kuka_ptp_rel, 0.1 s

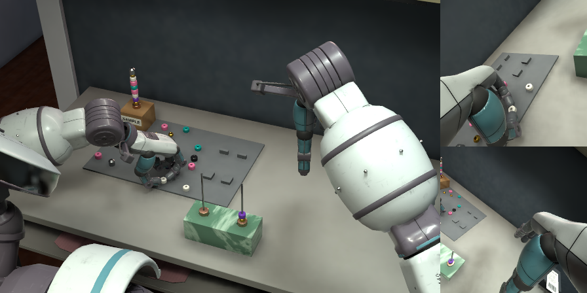R joints 97 78 -22 125 -99 97 -140, 590 -403 306, 0 0 -100, 100 0 0, 119, tips 21 -14 152, 30 130 154, 6 130 155. L joints 102 35 -69 111 54 -70 32, 737 -31 9, 2 -1 -100, -77 64 -2, 1, tips 24 -42 133, 27 -74 135, 9 -54 83. Torso joints 271. Base. Camera -406 -519 1071, 76 22 -61, 26 -96 -3

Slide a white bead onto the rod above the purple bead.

L: PTP_REL {A1 0.98, A2 -0.54, A3 0.32, A4 0.18, A5 0.69, A6 -1.07, A7 0.48}
L: GRIP(0.6)
